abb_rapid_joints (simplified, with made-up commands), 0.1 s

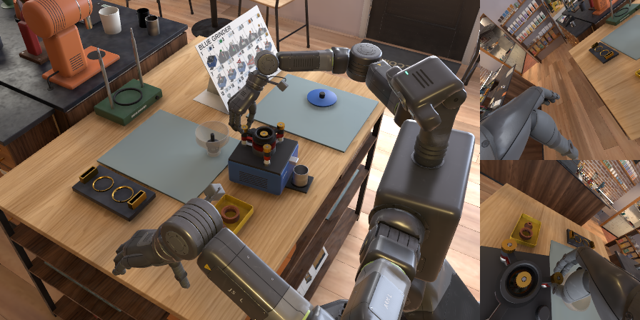R joints 95 47 -91 78 113 -62 -37, 562 -210 185, 0 -1 -100, 45 89 -1, 17, tips 15 30 124, 24 62 125, 6 62 126, -10 40 65, -21 39 58. L joints 11 109 19 93 106 -78 9, 399 487 408, 0 0 -100, -100 0 0, 96, tips 15 12 123, 21 -106 124, 4 -106 125, -13 -107 122, -28 -104 102. Torso joints 296. Base. Camera 27 858 1142, 34 -65 -68, -90 -44 -2
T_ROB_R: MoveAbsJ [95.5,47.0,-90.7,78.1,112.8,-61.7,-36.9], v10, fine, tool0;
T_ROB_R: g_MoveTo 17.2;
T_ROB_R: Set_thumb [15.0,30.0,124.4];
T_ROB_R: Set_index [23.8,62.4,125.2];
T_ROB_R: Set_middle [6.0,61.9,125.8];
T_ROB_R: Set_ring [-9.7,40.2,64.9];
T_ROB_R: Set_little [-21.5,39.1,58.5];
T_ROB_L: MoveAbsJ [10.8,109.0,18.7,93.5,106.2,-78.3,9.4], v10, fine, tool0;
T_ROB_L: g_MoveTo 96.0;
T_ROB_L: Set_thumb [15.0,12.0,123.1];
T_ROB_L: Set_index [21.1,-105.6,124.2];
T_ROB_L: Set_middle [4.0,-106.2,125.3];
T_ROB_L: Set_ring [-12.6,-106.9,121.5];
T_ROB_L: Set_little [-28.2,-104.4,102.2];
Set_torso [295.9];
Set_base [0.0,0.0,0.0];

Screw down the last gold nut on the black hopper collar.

T_ROB_R: MoveAbsJ [102.3,50.4,-100.2,90.0,97.1,-50.8,-1.6], v500, fine, tool0;
T_ROB_R: g_MoveTo 1.6;
T_ROB_R: Set_thumb [16.1,43.1,120.7];
T_ROB_R: Set_index [22.9,56.0,123.2];
T_ROB_R: Set_middle [6.1,54.5,122.8];
T_ROB_R: Set_ring [-9.7,40.2,62.0];
T_ROB_R: Set_little [-20.4,39.6,55.7];
T_ROB_L: MoveAbsJ [10.8,109.0,18.8,93.4,106.3,-78.4,9.4], v20, fine, tool0;
Set_base [0.0,-0.1,0.0];
